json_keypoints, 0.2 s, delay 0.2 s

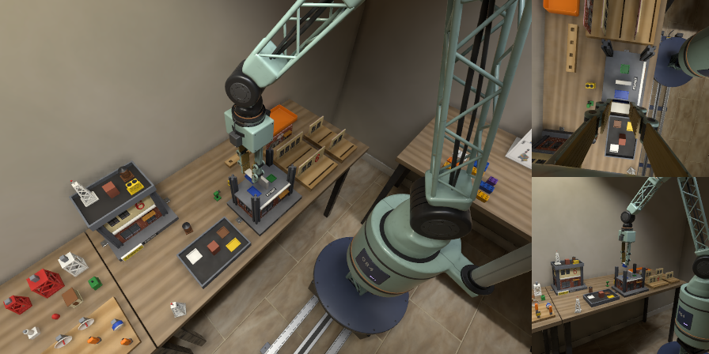R 377 -443 227, 2 0 -100, -18 98 0, 42. Base. Camera 640 36 930, -33 -49 -80, -83 55 1
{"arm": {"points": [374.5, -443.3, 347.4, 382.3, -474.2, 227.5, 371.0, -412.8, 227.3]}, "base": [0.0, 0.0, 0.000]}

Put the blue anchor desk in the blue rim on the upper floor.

{"arm": {"points": [367.5, -442.8, 283.2, 373.2, -470.9, 163.3, 362.3, -415.2, 163.1]}, "base": [0.1, 0.1, 0.000]}
